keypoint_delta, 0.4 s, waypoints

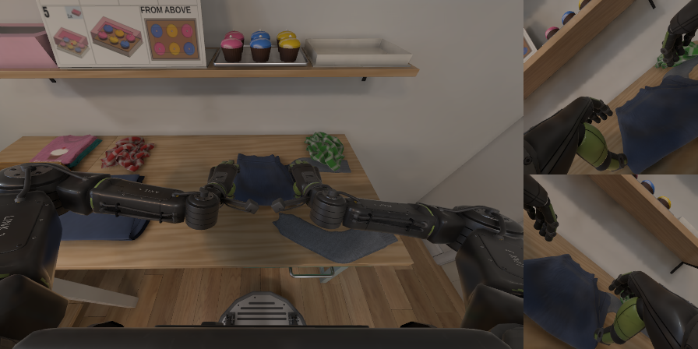R 108 458 365, -4 90 43, -9 -43 90, 73, tips 15 2 124, 21 90 125, 4 91 125, -13 91 121, -27 91 108. L -92 457 363, 4 90 43, -10 43 -90, 73, tips 15 -3 124, 21 -90 125, 4 -91 125, -13 -91 122, -28 -93 108. Base. Head 0 49. Camera 1427, 0 75 66, 100 0 0

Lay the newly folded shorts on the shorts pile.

R500503502500496506502511483t500509500i500494500m500495500r500494500l500493501 L501504502500495505498508486t500493500i500506500m500505500r500505500l500509501 B500500500 E500499
